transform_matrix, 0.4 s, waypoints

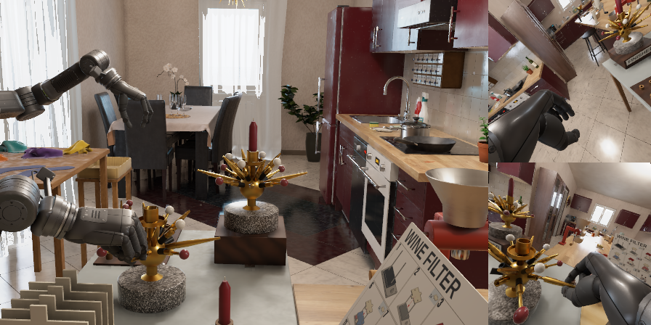R 440 -422 1048, 44 28 -86, 90 -21 39, 0, tips 16 37 124, 16 57 125, 7 44 64, -10 42 56, -22 41 52. L 489 333 1184, 9 -2 -100, -98 18 -9, 26, tips 15 -26 125, 21 -67 125, 4 -67 125, -12 -67 122, -28 -70 109. Base. Camera 397 -1275 1391, 26 94 -20, 96 -26 2
right matrix: 0.071 0.897 0.436 0.440 0.936 -0.211 0.280 -0.422 0.343 0.388 -0.855 1.048; gripper: 0.000; thumb: 0.016 0.037 0.124; index: 0.016 0.057 0.125; middle: 0.007 0.044 0.064; ring: -0.010 0.042 0.056; little: -0.022 0.041 0.052
left matrix: -0.176 -0.980 0.091 0.489 -0.984 0.176 -0.017 0.333 0.000 -0.093 -0.996 1.184; gripper: 0.026; thumb: 0.015 -0.026 0.125; index: 0.021 -0.067 0.125; middle: 0.004 -0.067 0.125; ring: -0.012 -0.067 0.122; little: -0.028 -0.070 0.109
base: 0.000 0.000 0.000

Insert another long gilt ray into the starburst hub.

right matrix: 0.072 0.897 0.436 0.444 0.936 -0.211 0.280 -0.407 0.343 0.388 -0.855 1.044; thumb: 0.017 0.045 0.122; index: 0.017 0.050 0.123; little: -0.021 0.041 0.051
left matrix: -0.176 -0.980 0.091 0.489 -0.984 0.176 -0.018 0.333 0.001 -0.092 -0.996 1.184; gripper: 0.025; thumb: 0.015 -0.027 0.125; middle: 0.003 -0.067 0.125
